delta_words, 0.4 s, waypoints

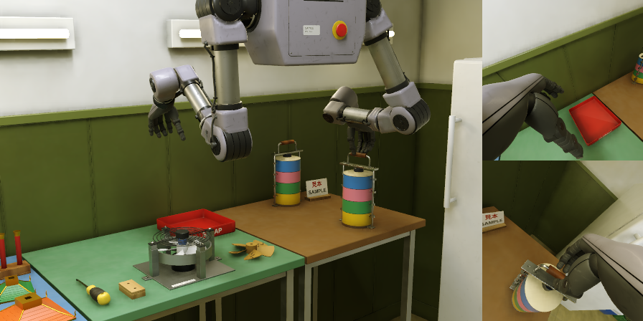R 417 388 2053, 0 100 0, 74 0 68, 20, tips 15 29 124, 22 63 125, 5 64 125, -12 62 121, -31 59 109. L -216 283 1822, 28 94 20, 52 3 -86, 96, tips 15 12 123, 26 -105 124, 5 -106 125, -16 -106 122, -40 -102 103. Base. Camera 664, 0 20 98, 100 1 0

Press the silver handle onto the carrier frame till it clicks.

R up 7 close 10t500505500i499494500m500495500r500496500l501499500 L right 0 B500500500
